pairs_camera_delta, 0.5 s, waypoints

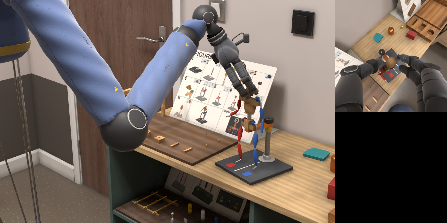R 258 -77 1707, 55 79 28, -12 40 -91, 43, tips 0 -34 177, 15 32 178, -15 31 178. Base. Camera 825, -1 -94 -35

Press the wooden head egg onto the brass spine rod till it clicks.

position x=-4 y=-9 z=-3 grip=+1 thumb thumb_x=+0 thumb_y=+0 thumb_z=+0 index index_x=+0 index_y=+0 index_z=+0 middle middle_x=+0 middle_y=+1 middle_z=+1 | base forward=+0 left=+0 turn_left=+0.0
